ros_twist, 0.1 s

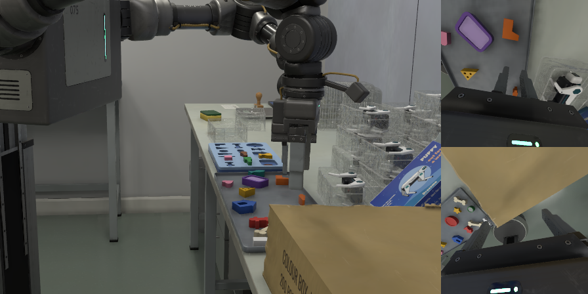R 582 -206 204, 0 0 -100, 0 -100 0, 110. L 519 339 64, 0 0 -100, 99 13 0, 24. Camera 656 -1138 452, -21 95 -22, 98 22 2

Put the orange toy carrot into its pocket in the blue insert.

right_twist: {linear: {x: 0.000, y: 0.000, z: 0.000}, angular: {x: 0.00, y: 0.00, z: 0.00}}
right_gripper: {position: 0.110}
left_twist: {linear: {x: 0.085, y: -0.215, z: -0.003}, angular: {x: 0.00, y: 0.02, z: -0.17}}
left_gripper: {position: 0.024}
